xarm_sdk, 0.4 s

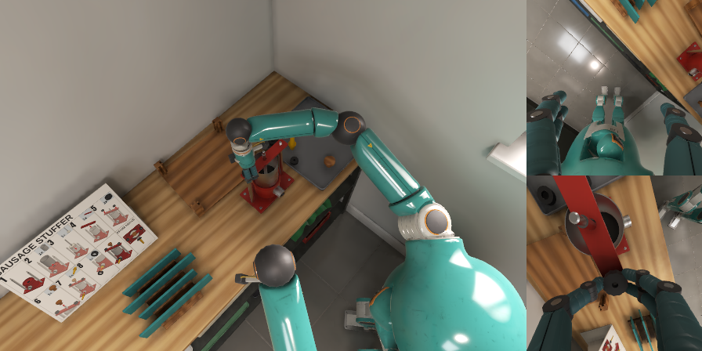R 564 -431 1050, 0 0 -100, -51 86 0, 23, tips 0 -21 145, 12 18 146, -12 21 146. L 439 -30 1226, 0 0 -100, 0 -100 0, 126, tips 0 75 145, 12 -74 147, -12 -74 147. Base. Camera 414 115 2076, 8 -46 -88, -100 -7 -6
right.set_servo_cartesian([563.7, -431.1, 1049.8, -179.9, 0.0, -149.4])
right.set_gripper_position(157)
right.move_thumb(0.0, -20.7, 145.2)
right.move_index(11.5, 18.2, 146.4)
right.move_middle(-11.5, 21.3, 146.5)
left.set_servo_cartesian([438.7, -30.3, 1226.2, 179.9, 0.1, 0.1])
left.set_gripper_position(850)
left.move_thumb(0.0, 75.1, 145.4)
left.move_index(11.5, -74.1, 146.5)
left.move_middle(-11.5, -74.1, 146.5)
base.move(0.0, 0.0, 0.0)

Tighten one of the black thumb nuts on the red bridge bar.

right.set_servo_cartesian([563.5, -428.9, 1049.7, -180.1, 0.1, -204.5])
right.set_gripper_position(58)
right.move_thumb(0.0, -6.9, 140.0)
right.move_index(11.5, 7.7, 142.6)
right.move_middle(-11.5, 9.9, 143.3)
left.set_servo_cartesian([438.7, -30.0, 1226.6, 179.9, 0.0, 0.1])
base.move(0.2, 0.1, 0.0)
